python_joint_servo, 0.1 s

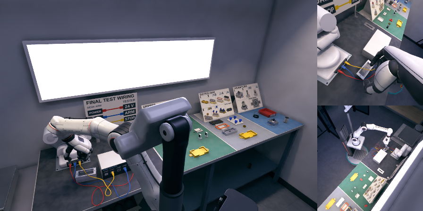R joints -14 26 79 -50 94 102, 687 72 172, 26 24 -94, -29 -91 -31, 38, tips 20 25 169, 22 106 169, 9 62 105, -14 57 93, -30 55 84. Torso joints 483. Base. Camera -213 385 921, 59 -68 -42, -75 -66 2
arm.servo_j([-0.236, 0.450, 1.385, -0.865, 1.649, 1.786])
arm.gripper.move(0.038)
arm.move_thumb(0.020, 0.025, 0.169)
arm.move_index(0.022, 0.106, 0.169)
arm.move_middle(0.009, 0.062, 0.105)
arm.move_ring(-0.014, 0.057, 0.093)
arm.move_little(-0.030, 0.055, 0.084)
torso.move(0.483)
base.move(0.000, 0.000, 0.000)

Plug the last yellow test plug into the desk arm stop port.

arm.servo_j([-0.241, 0.435, 1.377, -0.880, 1.691, 1.760])
arm.gripper.move(0.040)
arm.move_thumb(0.019, 0.024, 0.170)
arm.move_index(0.022, 0.109, 0.171)
arm.move_little(-0.030, 0.055, 0.083)
